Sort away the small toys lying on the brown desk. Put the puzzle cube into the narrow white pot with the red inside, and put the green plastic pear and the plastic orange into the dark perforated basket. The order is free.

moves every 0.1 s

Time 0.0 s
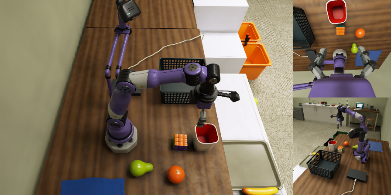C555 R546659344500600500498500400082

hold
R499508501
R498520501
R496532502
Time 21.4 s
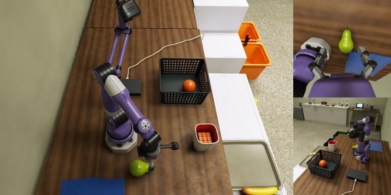C555 R501705321495599509514510401082

R472516487499517502500
R482515493499511502500
R491509497499506501500
hold
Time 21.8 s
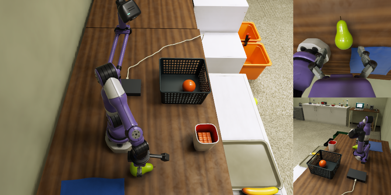C555 R494710318496599509500509400082

hold
hold
R497509499500502501500
R495518497499504501500
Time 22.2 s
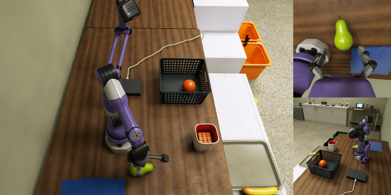C555 R494713318495599509498509400082

R496524498499504501500
R498526501
R498523502
R499519502
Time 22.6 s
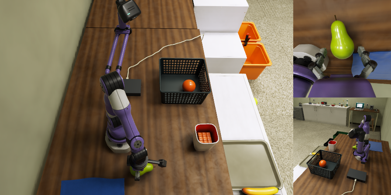C555 R493723318494599509495509401082

R499514501
R499509501
R500504500
hold
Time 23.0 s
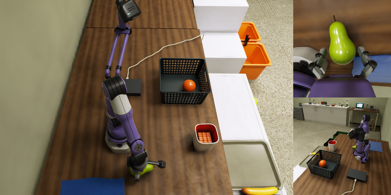C555 R492727319494599509495508400082

R500500500
hold
R500500500500500500460
R500500500500500500460
R500500500500500500460
hold
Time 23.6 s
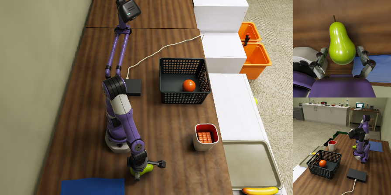C555 R492727319494599509495508400073

R500500500500500500460
R500501500500500500490
R500498500500500500490
R500485500501500499490
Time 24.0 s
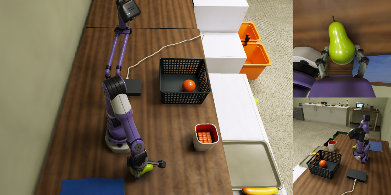C555 R492726319494599509495508400064

R501469500
R504454502500497499500
R510446506500492500500
R521448512501483500500
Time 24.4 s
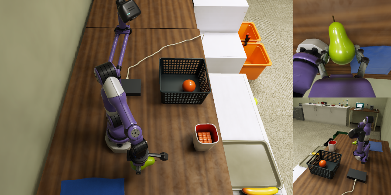C555 R495708320495600508501508400064

R532457518501475500500
R539470525501469500500
R542481531501465499500
R541488537501464498500
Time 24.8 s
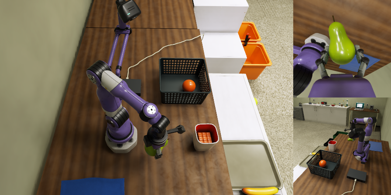C555 R511693330492600504543507410064

R539492541501464498500
R537496546502464498500
R534498550502464498500
R530499554502466497500
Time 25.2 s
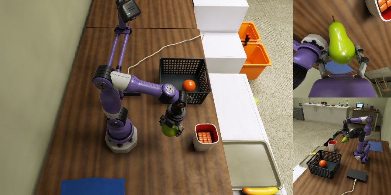C555 R527691350492600500584507446064

R527499557502468497500
R524499558502470498500
R520499559502471498500
R516499561503473498500
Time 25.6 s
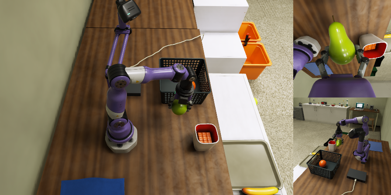C555 R538690375495600497599505489064

R513499562503474498500
R510500562502476498500
R508500562502478498500
R505499563503479499500
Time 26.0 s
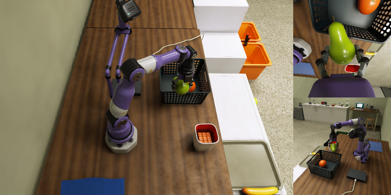C555 R542690402498600497597502525064

R501499562503480499500
R498502556502482499500
R496506549502486499500
R496510537502490499500
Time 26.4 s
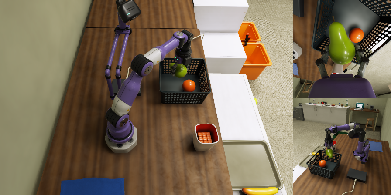C555 R542691426499600499587501549064

R497511524501493499500
R499508512
hold
hold
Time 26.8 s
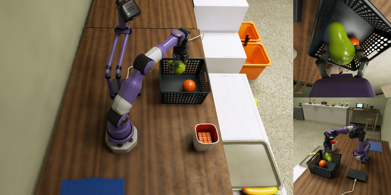C555 R541694432500600500584500554064

hold
R498509506501498501500
R497521512501497501500
R498533512500497500500
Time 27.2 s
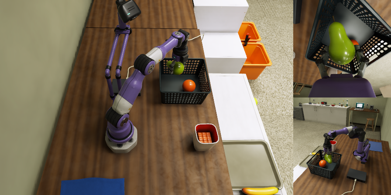C555 R541698435500600500583500556064

R498540509
R499541506501499500500
R499538503
R500532501
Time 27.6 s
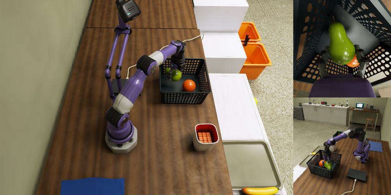C555 R540716438499600501581500558064

R500526500
R500518500
R500512500
R500506500
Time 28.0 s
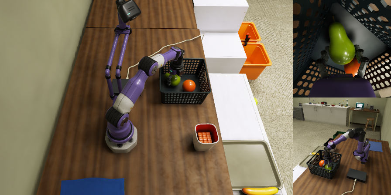C555 R540725438500600501581500558064

R500502500
hold
hold
R500500500500500500518
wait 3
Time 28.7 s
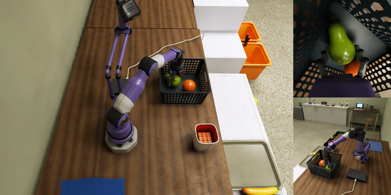C555 R540725438500600501581500558064

hold
hold
hold
hold
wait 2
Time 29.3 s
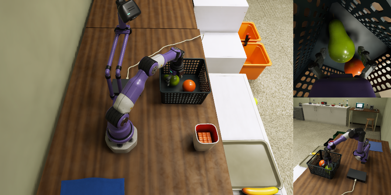C555 R540725438500600501581500558082

R500488500499500499500
R500474500
R499462499
R497455496
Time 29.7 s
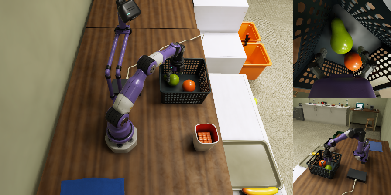C555 R540715438501600500581499558082

R494453492500502500500
R490455488500506500500
R485458483499508501500
R482461478499509501500
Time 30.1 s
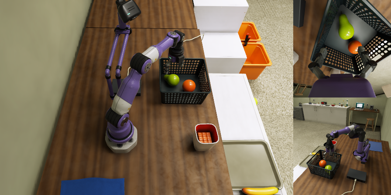C555 R536695433501600500585499552082

R482467477499509500500
R483474478499508501500
R485482482499505501500
R489490486
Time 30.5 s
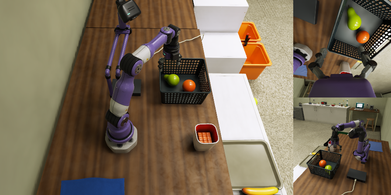C555 R528683424501600500591499542082

R494496492
R498499497
hold
R500500500500501500500
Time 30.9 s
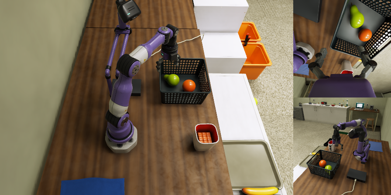C555 R527682422501600500591500542082

hold
hold
hold
hold
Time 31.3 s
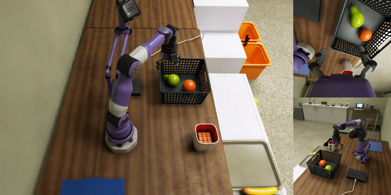C555 R527682422501600500591499541082

hold
hold
hold
hold
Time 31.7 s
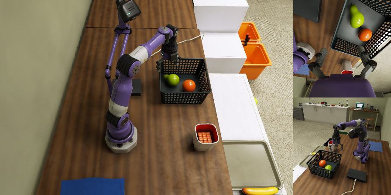C555 R527682422501600500591499541082

done
